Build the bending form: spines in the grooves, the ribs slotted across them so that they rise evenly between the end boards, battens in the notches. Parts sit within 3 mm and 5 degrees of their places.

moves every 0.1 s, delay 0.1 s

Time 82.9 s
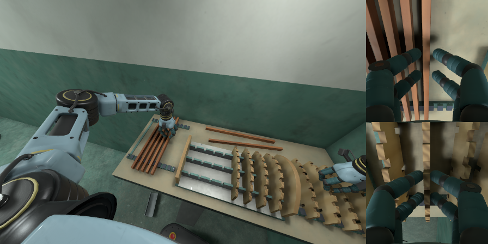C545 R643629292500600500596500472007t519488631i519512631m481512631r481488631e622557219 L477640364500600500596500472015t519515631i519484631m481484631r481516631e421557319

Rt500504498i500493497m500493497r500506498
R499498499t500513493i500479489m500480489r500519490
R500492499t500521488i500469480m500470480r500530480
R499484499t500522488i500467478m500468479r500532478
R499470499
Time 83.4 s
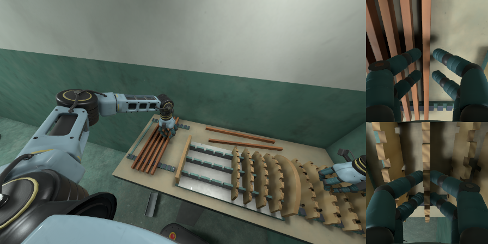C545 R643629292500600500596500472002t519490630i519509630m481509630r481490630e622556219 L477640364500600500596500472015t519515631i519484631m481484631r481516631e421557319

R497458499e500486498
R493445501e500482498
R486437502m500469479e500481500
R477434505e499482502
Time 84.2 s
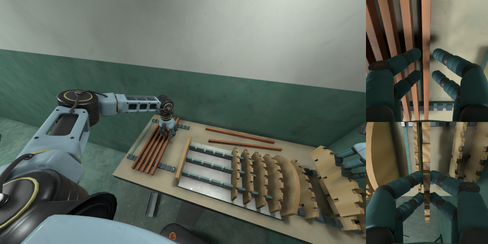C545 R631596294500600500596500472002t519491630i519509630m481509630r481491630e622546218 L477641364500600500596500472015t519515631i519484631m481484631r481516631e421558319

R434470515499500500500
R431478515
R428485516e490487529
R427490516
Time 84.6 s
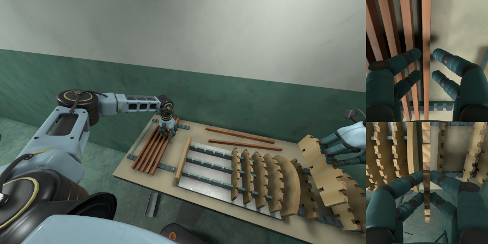C545 R611587299501600500596499472002t519491630i519509630m481509630r481491630e620543225 L477641364500600500596500472015t519515631i519484631m481484631r481516631e421558319

R427495516500500500500
R427499516
R427503516
R427508516e477493541
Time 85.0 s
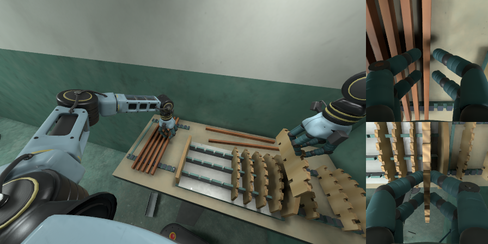C545 R587585305502600500596498472002t519491630i519509630m481509630r481491630e615539237 L477641364500600500596500472015t519515631i519484631m481484631r481516631e421558319

R428514515
R431521515
R434528514500500500500
R441539512
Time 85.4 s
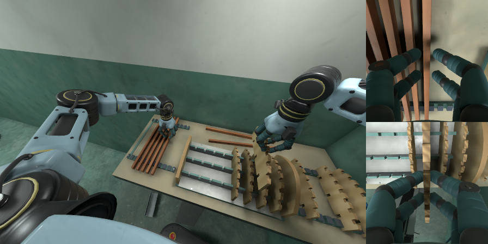C545 R565590310502600499596498472002t519491630i519509630m481509630r481491630e607539250 L477641364500600500596500472015t519515631i519484631m481484631r481516631e421558319

R450547510
R463552507
R475551504e485521518
R486543501e491517511
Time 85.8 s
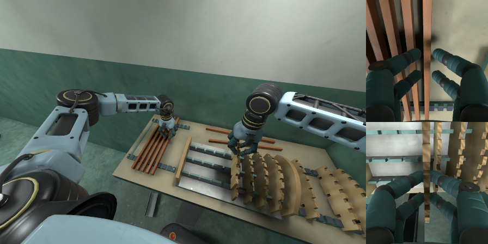C545 R550602314503600499596497472002t519491630i519509630m481509630r481491630e601543257 L477641364500600500596499472015t519515631i519484631m481484631r481516631e422558319

R494533500
R498519499
hold
hold
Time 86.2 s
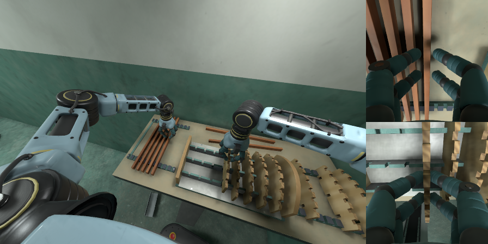C545 R547615314502600499596498472002t519491630i519509630m481509630r481491630e598548260 L477641364500600500596499472015t519515631i519484631m481484631r481516631e422558319

hold
R501500499
hold
R501504498
R502510497
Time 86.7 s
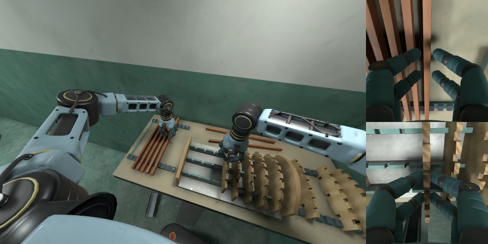C545 R547615314502600499596498472002t519491630i519509630m481509630r481491630e599548260 L477641364500600500596499472015t519515631i519484631m481484631r481516631e422558319

R502516497
R502519497t500520489
R501518498
R501516498
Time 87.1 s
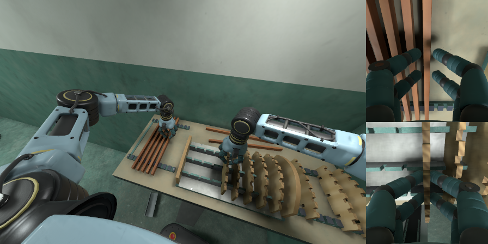C545 R547621314502600499596498472002t519491630i519509630m481509630r481491630e599551260 L477641364500600500596499472015t519515631i519484631m481484631r481516631e422558319

R500514498
R500513498
R500512498
R500512498
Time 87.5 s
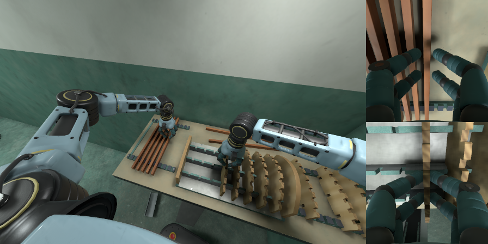C545 R547626314502600499596498472002t519490630i519509630m481509630r481491630e599553261 L477641364500600500596499472015t519515631i519484631m481484631r481516631e422558319

R500509498
R501505499
hold
hold
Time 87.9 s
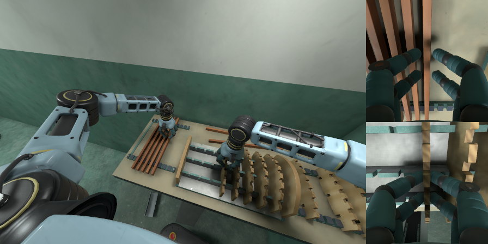C545 R547628314502600499596498472002t519491630i519509630m481509630r481491630e598555261 L477641364500600500596499472015t519515631i519484631m481484631r481516631e422558319

hold
R500502498t500515493i500475485m500475485r500525485
Rt500505498i500491496m500491496r500509496
Rt500499500i500501500m500501500r500499500
Rt500497500i500503500m500503500r500497500
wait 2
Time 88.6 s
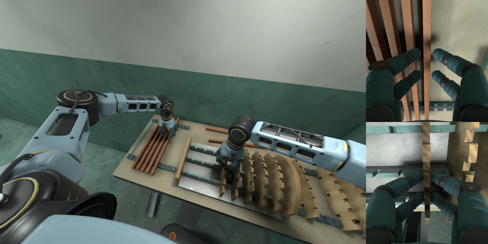C545 R547628314502600499596498472007t519489630i519511631m481512631r481489630e598555261 L477641364500600500596499472015t519515631i519484631m481484631r481516631e422558319

R501499499
R501493499
R501485499t500499500i500502500m500502500r500498500
R502473498t500498501r500498501e502486498
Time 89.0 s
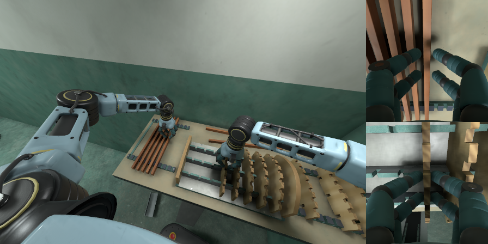C545 R547628314502600499596498472009t519487630i519512631m481513630r481487630e598555261 L477641364500600500596499472015t519515631i519484631m481484631r481516631e422558319

R505461497i500503501m500502501r500498501e504481496
R513451495t500498501r500498501e509475490
R523445493m500501500
R537448489i500501500m500501500
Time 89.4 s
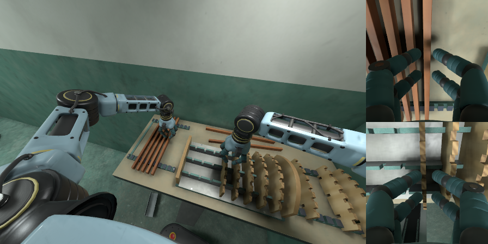C545 R550615313502600500596498472013t519485631i519515631m481515631r481485631e600549259 L477641364501600500596499472015t519515631i519484631m481484631r481516631e422557319

R549456486
R559469483
R565480482
R568491481
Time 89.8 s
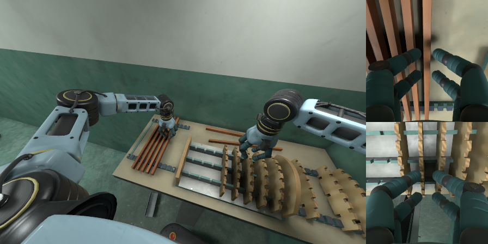C545 R565601310502600500596498472014t519485631i519516631m481515631r481485631e608543249 L477640364501600500596499472015t519515631i519484631m481484631r481516631e422558319

R569498481499500500500e524502458
R569504481
R569508481
R568512481500500500500
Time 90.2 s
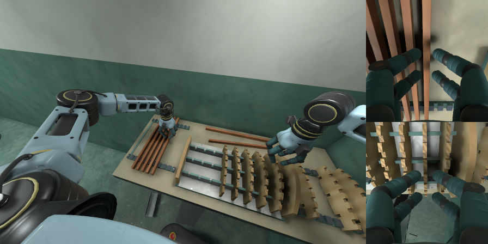C545 R590601304501600500596499472014t519485631i519516631m481515631r481485631e618545233 L477641364500600500596499472015t519515631i519484631m481484631r481516631e421558319

R567515481
R567516481
R566518481
R566518481e505508478
